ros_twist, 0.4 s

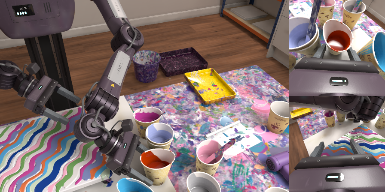R 475 39 109, 42 74 -53, 87 -50 0, 86. L 714 208 34, 46 66 -60, 82 -57 0, 70. Camera 1119 35 669, -72 27 -64, 35 94 0

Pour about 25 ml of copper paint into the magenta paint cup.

right_twist: {linear: {x: 0.000, y: 0.000, z: 0.000}, angular: {x: 0.00, y: 0.00, z: 0.00}}
right_gripper: {position: 0.086}
left_twist: {linear: {x: 0.012, y: 0.019, z: -0.016}, angular: {x: 0.00, y: 0.00, z: 0.00}}
left_gripper: {position: 0.070}
